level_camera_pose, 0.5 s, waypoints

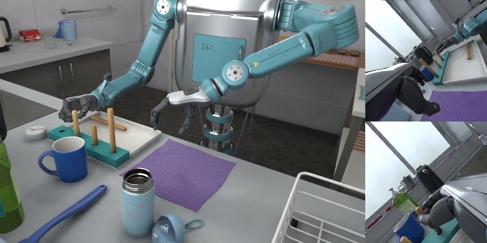R -305 377 767, 28 5 -96, -96 -4 -28, 10, tips 15 33 124, 21 58 126, 4 58 125. L -22 363 691, -33 94 -5, 93 34 17, 60, tips 15 -9 125, 21 -85 125, 4 -84 125. Base. Camera 479, 2 45 89, 100 -4 0
R424594442528505404404496472010t500500500i500500500m500500500 L495591423467594495593534517060t500500500i500500500m500500500 B500500500

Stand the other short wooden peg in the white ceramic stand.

R424601442528505404404496472000t501513496i500491497m500495498 Li500500499m500501500
